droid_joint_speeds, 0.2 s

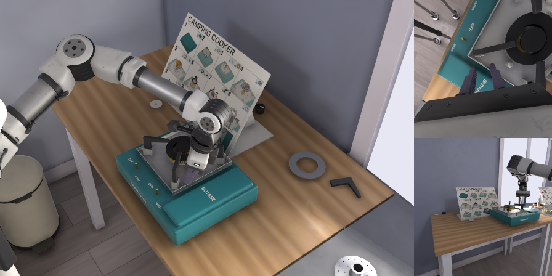R joints 9 109 103 91 65 93 -18, 556 -382 127, -6 28 -96, 98 21 0, 31. Torso joints 599. Base. Camera -215 -753 1089, 66 28 -70, 38 -93 -1

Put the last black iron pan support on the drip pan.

[0.03, -0.02, 0.02, -0.04, 0.01, 0.01, 0.01, 0.72, 0.000, 0.044, -0.049, -0.14]
